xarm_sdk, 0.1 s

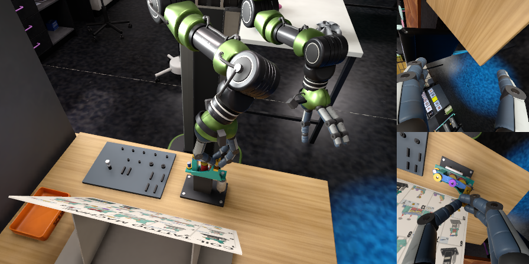R 567 134 1040, -2 6 -100, -44 90 6, 0, tips 0 -10 144, 12 2 144, -12 9 146. L 412 404 1009, 61 33 -72, -63 -34 -70, 126, tips 0 75 145, 12 -74 147, -12 -74 147. Base. Camera 952 165 1533, -68 -13 -72, -20 98 1
right.set_servo_cartesian([566.5, 133.8, 1040.0, 176.4, 0.4, -154.0])
right.set_gripper_position(0)
right.move_thumb(0.0, -10.2, 143.5)
right.move_index(11.5, 2.2, 143.6)
right.move_middle(-11.5, 8.9, 145.7)
left.set_servo_cartesian([412.4, 403.6, 1008.8, -135.9, 0.1, -61.4])
left.set_gripper_position(850)
left.move_thumb(0.0, 75.2, 145.4)
left.move_index(11.5, -74.0, 146.5)
left.move_middle(-11.5, -74.0, 146.5)
base.move(0.0, 0.0, 0.0)

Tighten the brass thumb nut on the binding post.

right.set_servo_cartesian([565.6, 133.7, 1041.2, 177.1, 0.1, -187.2])
right.move_thumb(0.0, -4.3, 141.1)
right.move_index(11.5, 1.5, 143.3)
right.move_middle(-11.5, 2.5, 143.0)
left.set_servo_cartesian([412.7, 404.0, 1008.5, -136.0, 0.2, -61.4])
left.move_index(11.5, -74.1, 146.5)
left.move_middle(-11.5, -74.1, 146.5)
